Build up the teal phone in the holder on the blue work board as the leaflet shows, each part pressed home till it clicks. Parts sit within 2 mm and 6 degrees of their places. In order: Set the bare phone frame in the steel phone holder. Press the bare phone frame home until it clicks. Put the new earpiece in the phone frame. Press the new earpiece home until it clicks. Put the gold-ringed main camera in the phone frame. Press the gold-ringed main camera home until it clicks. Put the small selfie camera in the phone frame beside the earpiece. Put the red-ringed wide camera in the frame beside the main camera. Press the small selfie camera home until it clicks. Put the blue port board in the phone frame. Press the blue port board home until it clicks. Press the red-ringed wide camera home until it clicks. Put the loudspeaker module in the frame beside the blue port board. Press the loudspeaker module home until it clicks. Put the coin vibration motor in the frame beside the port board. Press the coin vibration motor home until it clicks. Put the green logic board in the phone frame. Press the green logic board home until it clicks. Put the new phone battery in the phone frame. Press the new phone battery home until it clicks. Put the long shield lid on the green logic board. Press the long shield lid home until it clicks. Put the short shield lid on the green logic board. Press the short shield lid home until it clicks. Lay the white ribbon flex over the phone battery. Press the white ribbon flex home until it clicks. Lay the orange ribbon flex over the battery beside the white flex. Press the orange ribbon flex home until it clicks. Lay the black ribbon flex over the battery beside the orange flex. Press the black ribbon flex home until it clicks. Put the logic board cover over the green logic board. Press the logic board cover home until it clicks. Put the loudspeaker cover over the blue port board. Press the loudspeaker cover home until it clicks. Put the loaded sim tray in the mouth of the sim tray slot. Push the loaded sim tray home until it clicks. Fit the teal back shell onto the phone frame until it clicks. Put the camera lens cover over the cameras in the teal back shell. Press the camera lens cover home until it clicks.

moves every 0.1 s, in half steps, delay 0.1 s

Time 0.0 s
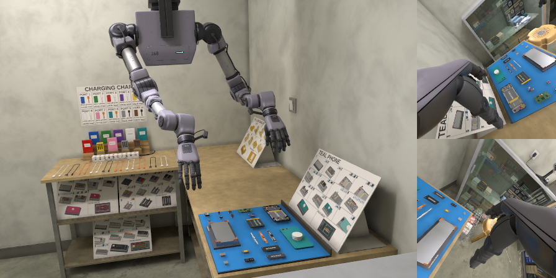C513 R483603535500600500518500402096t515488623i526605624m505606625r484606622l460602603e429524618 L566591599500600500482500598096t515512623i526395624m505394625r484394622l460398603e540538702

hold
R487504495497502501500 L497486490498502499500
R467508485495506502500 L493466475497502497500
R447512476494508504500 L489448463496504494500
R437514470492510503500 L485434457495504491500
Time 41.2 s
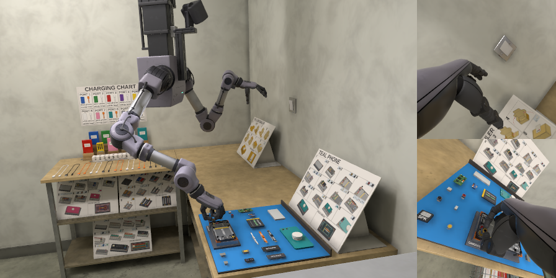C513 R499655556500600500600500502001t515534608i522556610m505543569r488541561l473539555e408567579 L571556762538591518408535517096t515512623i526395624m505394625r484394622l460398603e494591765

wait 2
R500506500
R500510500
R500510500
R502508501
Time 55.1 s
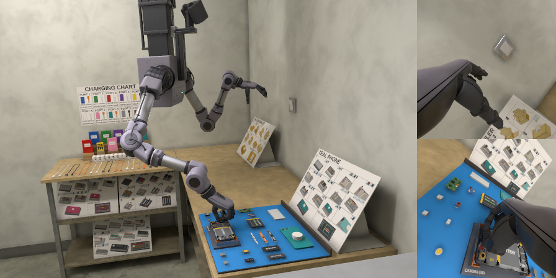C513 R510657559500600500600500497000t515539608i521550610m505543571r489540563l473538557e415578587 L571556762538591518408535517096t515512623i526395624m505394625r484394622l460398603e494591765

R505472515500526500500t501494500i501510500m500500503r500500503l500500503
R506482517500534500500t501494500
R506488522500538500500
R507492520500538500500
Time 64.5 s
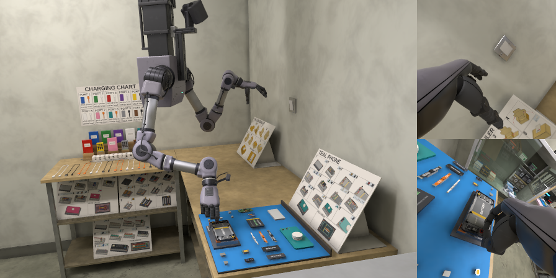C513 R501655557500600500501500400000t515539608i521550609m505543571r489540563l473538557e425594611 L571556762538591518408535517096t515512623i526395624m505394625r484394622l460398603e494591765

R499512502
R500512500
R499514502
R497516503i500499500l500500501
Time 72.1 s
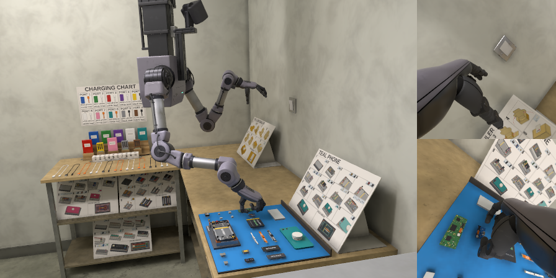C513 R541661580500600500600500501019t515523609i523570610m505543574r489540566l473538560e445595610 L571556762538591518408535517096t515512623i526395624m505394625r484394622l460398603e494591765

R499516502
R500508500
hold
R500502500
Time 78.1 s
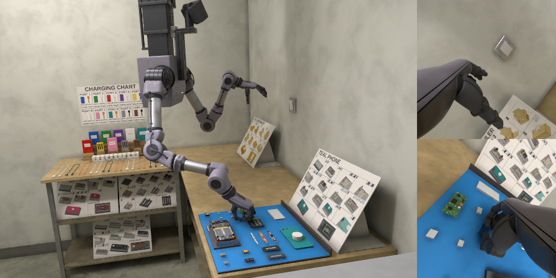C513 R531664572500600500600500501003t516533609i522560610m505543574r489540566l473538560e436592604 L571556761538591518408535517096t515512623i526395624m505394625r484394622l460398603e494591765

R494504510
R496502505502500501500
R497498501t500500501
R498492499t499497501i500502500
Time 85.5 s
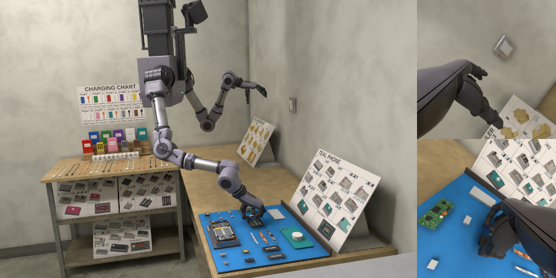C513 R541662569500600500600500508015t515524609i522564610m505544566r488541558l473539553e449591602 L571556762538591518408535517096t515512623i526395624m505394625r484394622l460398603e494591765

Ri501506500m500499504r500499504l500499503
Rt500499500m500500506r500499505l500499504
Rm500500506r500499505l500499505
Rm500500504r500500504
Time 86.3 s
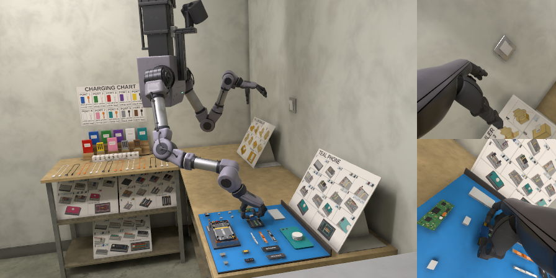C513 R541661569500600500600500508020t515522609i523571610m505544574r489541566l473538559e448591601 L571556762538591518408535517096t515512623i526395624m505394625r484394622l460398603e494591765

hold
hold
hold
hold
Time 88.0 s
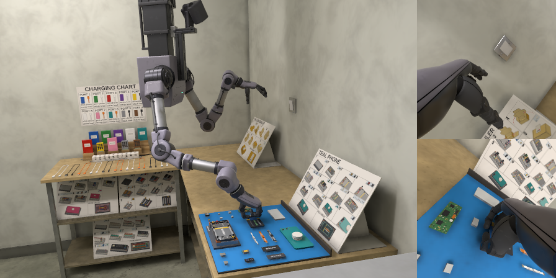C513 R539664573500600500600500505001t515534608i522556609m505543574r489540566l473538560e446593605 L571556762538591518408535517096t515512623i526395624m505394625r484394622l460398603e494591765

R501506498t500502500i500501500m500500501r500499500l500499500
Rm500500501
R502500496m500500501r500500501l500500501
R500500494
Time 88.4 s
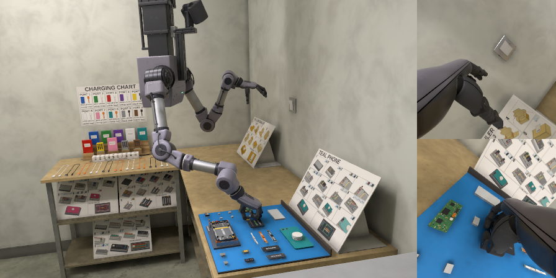C513 R539665573500600500600500505000t516536608i522556609m505543574r489540566l473537559e446592605 L571556762538591518408535517096t515512623i526395624m505394625r484394622l460398603e494591765

R500498494
R502496496
R500494500
R500494500
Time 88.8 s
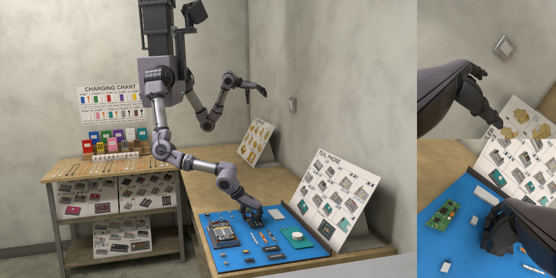C513 R539664572500600500600500505000t516536608i522557609m505543574r489540566l473537559e447592604 L571556762538591518408535517096t515512623i526395624m505394625r484394622l460398603e494591765

R501494498
R501492498
R502492496
R500494496
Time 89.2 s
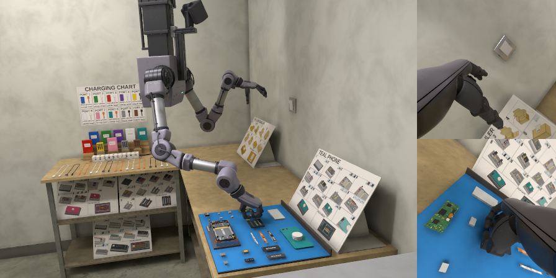C513 R540663572500600500600500505000t515536608i522557609m505543574r489540566l473537559e446592604 L571556762538591518408535517096t515512623i526395624m505394625r484394622l460398603e494591765

R502494494
R502494494
R502494494
R501494492
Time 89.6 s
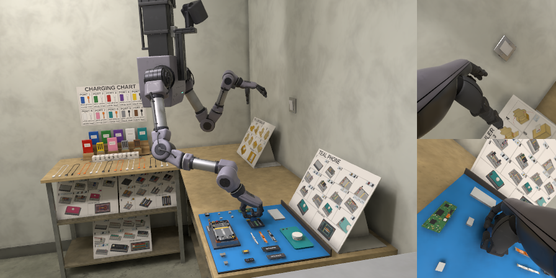C513 R540662570500600500600500505000t515536608i522557609m505543574r489540566l473537559e446591603 L571556762538591518408535517096t515512623i526395624m505394625r484394622l460398603e494591765

R501496492
R504496491
R504496491
R504496491
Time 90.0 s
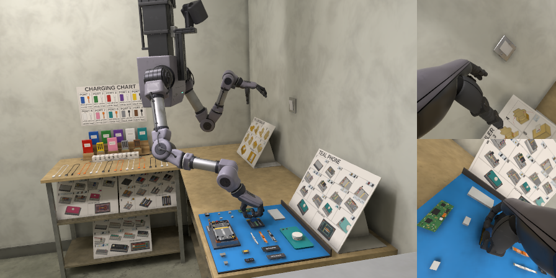C513 R540661568500600500600500505000t515536608i522557609m505543574r489540566l473537559e447591601 L571556762538591518408535517096t515512623i526395624m505394625r484394622l460398603e494591765

R504498491
R504498491
R502500490
R502500490
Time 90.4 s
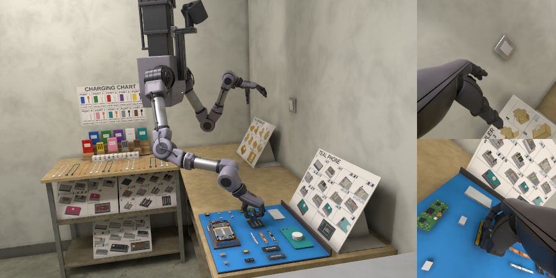C513 R541660566500600500600500505000t515536608i522557609m505543574r489540566l473537559e448590600 L571556762538591518408535517096t515512623i526395624m505394625r484394622l460398603e494591765

R504500491
R504498491
R502498490
R501500492
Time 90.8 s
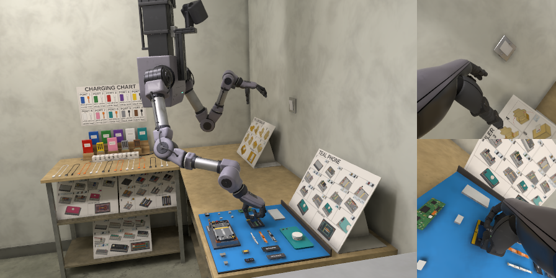C513 R542660564500600500600500505000t515536608i522557609m505543574r489540566l473537559e450589599 L571556762538591518408535517096t515512623i526395624m505394625r484394622l460398603e494591765

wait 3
R500500500
hold
hold
R499500502500496500500t500496500i500504500
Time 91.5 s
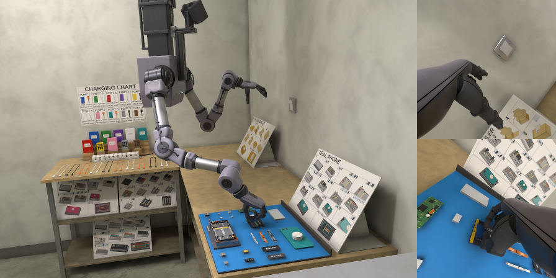C513 R542660564500600500600500505000t515536608i522557609m505543574r489540566l473537559e450589599 L571556762538591518408535517096t515512623i526395624m505394625r484394622l460398603e494591765

R500500504500490500500t500493500i501507500
R500500506500484500500t500490500i501510500
R499500508500482500500t500490500i501510500
R498500506500484500500
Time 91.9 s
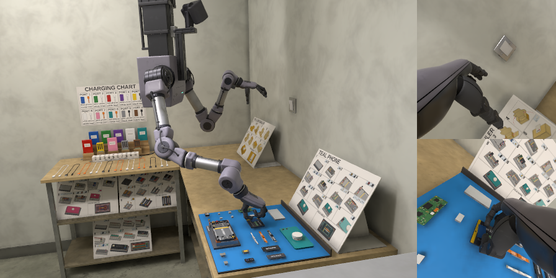C513 R542660565500600500599500515014t515526608i523567609m505543574r489540566l473537559e451588598 L571556762538591518408535517096t515512623i526395624m505394625r484394622l460398603e494591765

R498500506500488500500
R498500504500492500500
hold
R500504500
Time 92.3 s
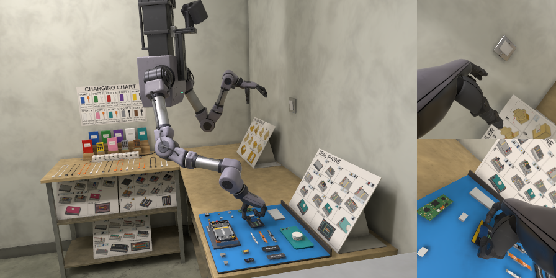C513 R541660566500600500598500521019t515523608i523570609m505543574r489540566l473537559e451588597 L571556762538591518408535517096t515512623i526395624m505394625r484394622l460398603e494591765

R500508500
R502508501
R502506501
R500506500
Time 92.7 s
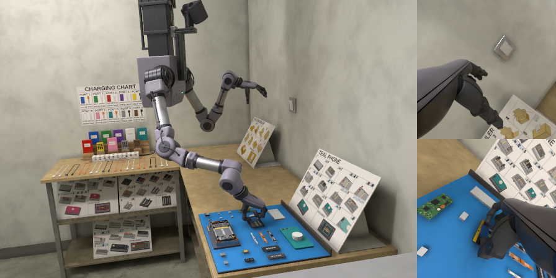C513 R542662566500600500598500521019t515523608i523570609m505543574r489540566l473537559e452588598 L571556762538591518408535517096t515512623i526395624m505394625r484394622l460398603e494591765

hold
hold
Rt500502500i500499500
Rt500505500i500495500
hold
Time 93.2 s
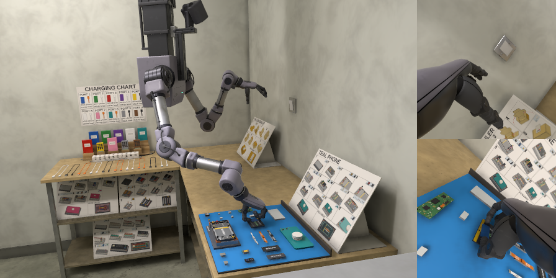C513 R542662566500600500598500521016t515525608i523569609m505543574r489540566l473537559e452588598 L571556762538591518408535517096t515512623i526395624m505394625r484394622l460398603e494591765

Ri500495500
Ri500495500
Rt500498500i500499500
Rt501501499i500497499m500500497r500500498l500500498
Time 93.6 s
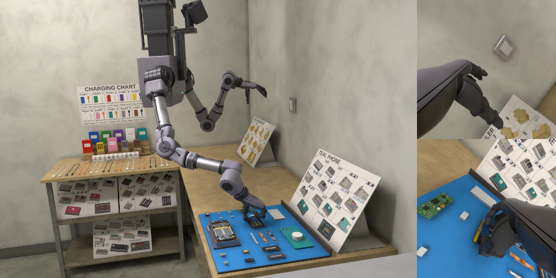C513 R542662566500600500598500521013t515526609i522564610m505543574r489540566l473537559e452588598 L571556762538591518408535517096t515512623i526395624m505394625r484394622l460398603e494591765

Ri500498498r500500497
Rt501504499i500496499m500500497r500500497l500500497
Rt500504499m500500497r500500497
Rm500500497r500500497l500500498
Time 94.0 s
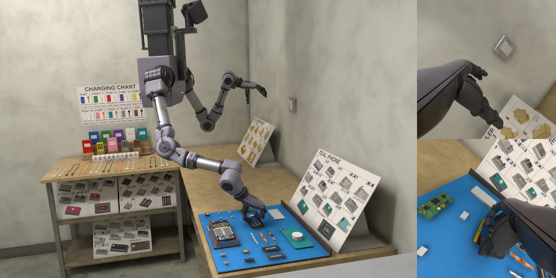C513 R542662566500600500598500521013t515526608i522564610m505543570r489540562l473538556e452588598 L571556762538591518408535517096t515512623i526395624m505394625r484394622l460398603e494591765

R500500500m500500497r500500497l500500498
R500498500i500496498m500500497l500501498
R500494500r500501498l500501498
R498490499500498500500
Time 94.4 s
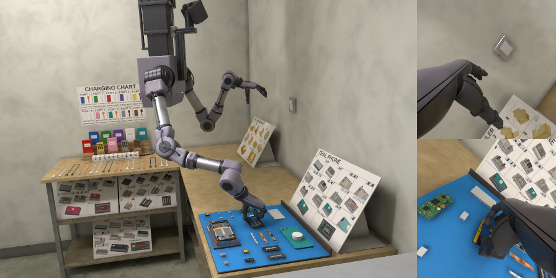C513 R542661566500600500598500521013t515526609i522564609m505543567r489541559l473538554e452588598 L571556762538591518408535517096t515512623i526395624m505394625r484394622l460398603e494591765

R493490501500490500500
R486490503500482500500
R481494505502474501500
R481496505502470501500
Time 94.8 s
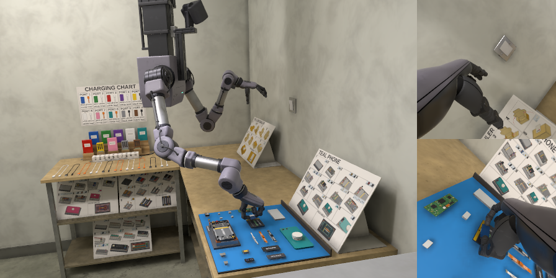C513 R539660567500600500595500533012t515526608i522563609m505543566r488541558l473538553e450587595 L571556762538591518408535517096t515512623i526395624m505394625r484394622l460398603e494591765

R483498506500472500500t501504499i500496499m500501499r500501499l500501499
R486502503500478500500
R490504503502486501500
R495502502
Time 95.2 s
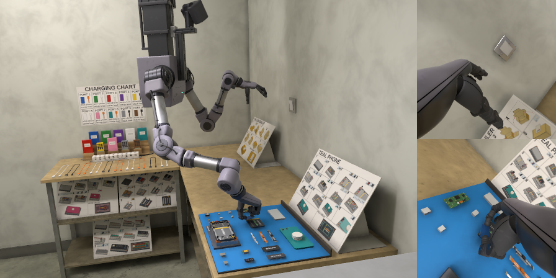C513 R536660568500600500588500548013t515526609i522563610m505544565r488542558l472539552e451586593 L571556762538591518408535517096t515512623i526395624m505394625r484394622l460398603e494591765

R497502501
hold
hold
hold
hold
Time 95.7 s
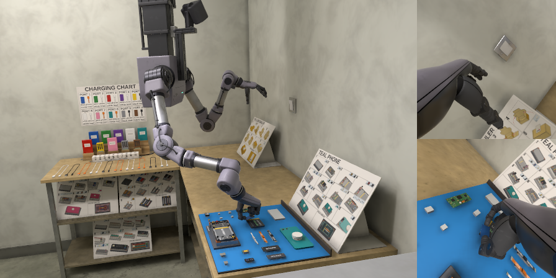C513 R536660568500600500588500548013t515526609i522563610m505544565r488542558l472539552e451586593 L571556762538591518408535517096t515512623i526395624m505394625r484394622l460398603e494591765

R502504501500504500500
R504508502500506500500
R502508501
R500506500498502499500
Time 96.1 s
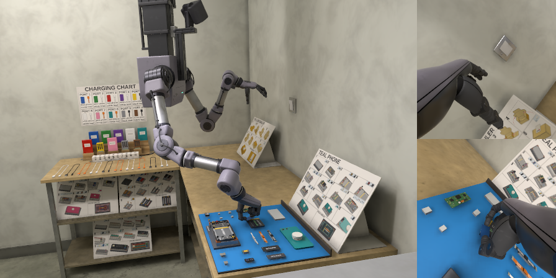C513 R536661568500600501589500546013t515526609i522563610m505544565r488542558l472539552e451586594 L571556762538591518408535517096t515512623i526395624m505394625r484394622l460398603e494591765

R501504498
R500504500
hold
Ri500497499
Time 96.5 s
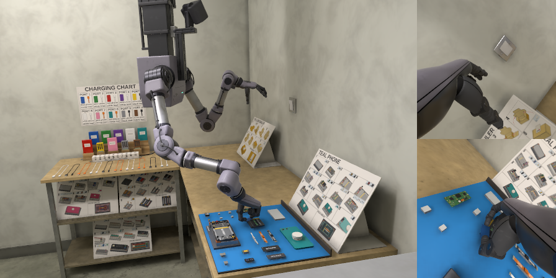C513 R536662568500600500589500545013t515526609i522563610m505544565r488542558l472539552e451586594 L571556762538591518408535517096t515512623i526395624m505394625r484394622l460398603e494591765

Rt500501500i500499500
Rt500499500i500501500
hold
Rt500498500i500502500
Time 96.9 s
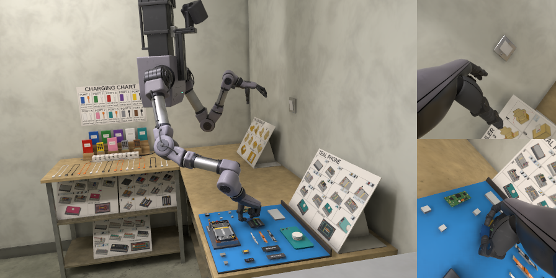C513 R536662568500600500589500545013t515526609i522563610m505544565r488542558l472539552e451586594 L571556762538591518408535517096t515512623i526395624m505394625r484394622l460398603e494591765

Rt500498500
Rt500496500i500503500
Rt500494500i500506500m500499503r500499502l500499502
Rm500499505r500499505l500499504
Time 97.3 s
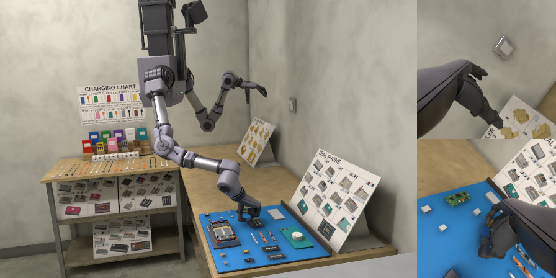C513 R536662568500600500589500545019t515521609i523567610m505544566r488542558l473539553e451586594 L571556762538591518408535517096t515512623i526395624m505394625r484394622l460398603e494591765

Rm500500506r500498506l500499505
Rt501499500m500500505r500499505l500499504
R500496500r500499503l500499503
R500490500t501500500m500500502r500500502
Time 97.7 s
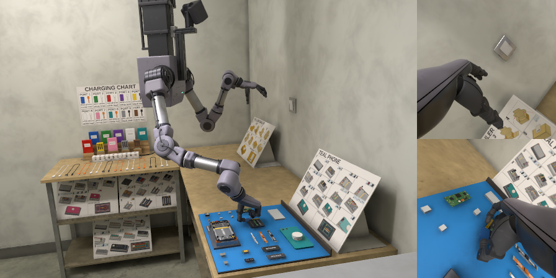C513 R536662568500600500589500545023t516519608i523570610m505543573r489540565l473538558e451586594 L571556762538591518408535517096t515512623i526395624m505394625r484394622l460398603e494591765

R500484500t500501500
R500484500m500500501
R500490500t500502500
R500496500
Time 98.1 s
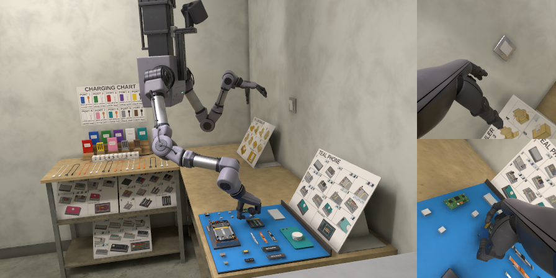C513 R536659568500600500589500545022t516520609i523570610m505543574r489540566l473537559e449586593 L571556762538591518408535517096t515512623i526395624m505394625r484394622l460398603e494591765

hold
hold
hold
R503502503493494506500
R507506505486488514500
